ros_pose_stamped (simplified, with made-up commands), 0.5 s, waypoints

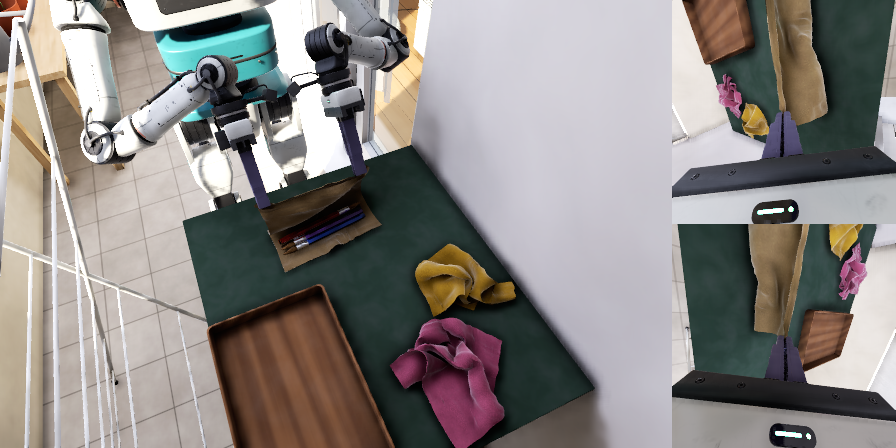R 500 -35 124, 62 1 -79, 79 0 62, 2. L 503 182 130, 61 3 -79, -79 0 -61, 2. Base. Camera 1050 -75 784, -54 19 -82, 38 92 -3
right_pose: {position: {x: 0.4998, y: -0.0351, z: 0.1242}, orientation: {x: 0.667, y: 0.669, z: 0.236, w: 0.227}}
right_gripper: {position: 0.0024}
left_pose: {position: {x: 0.5026, y: 0.1815, z: 0.1300}, orientation: {x: -0.673, y: 0.665, z: -0.221, w: 0.237}}
left_gripper: {position: 0.0019}
base: {forward: 0.0000, left: 0.0000, turn_left: 0.000}

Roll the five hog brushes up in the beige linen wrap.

right_pose: {position: {x: 0.4554, y: -0.0351, z: 0.1155}, orientation: {x: 0.659, y: 0.670, z: 0.252, w: 0.229}}
right_gripper: {position: 0.0031}
left_pose: {position: {x: 0.4560, y: 0.1823, z: 0.1210}, orientation: {x: -0.672, y: 0.673, z: -0.223, w: 0.215}}
left_gripper: {position: 0.0025}
base: {forward: -0.0001, left: 0.0000, turn_left: 0.000}
